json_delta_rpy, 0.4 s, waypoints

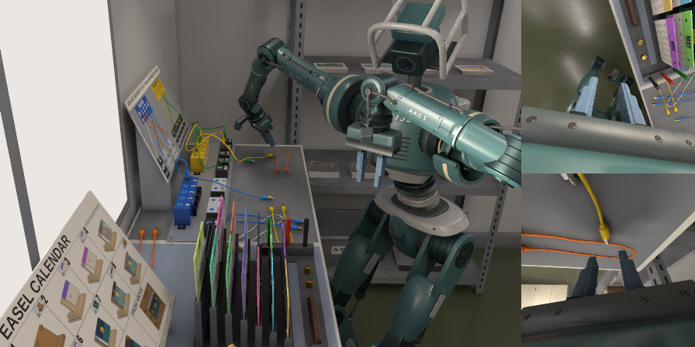R 18 -694 70, -46 6 -88, -10 -99 -1, 32. L 331 164 322, 0 1 -100, 34 -94 -1, 32. Base. Camera 1121 914 807, -50 -76 -41, -84 54 2

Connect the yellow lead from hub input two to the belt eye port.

{"right": {"position": {"x": 0.3, "y": 0.3, "z": -5.7}, "rotation": {"roll": -0.3, "pitch": 0.0, "yaw": 0.0}}, "left": {"position": {"x": 0.0, "y": 0.6, "z": -0.1}}}
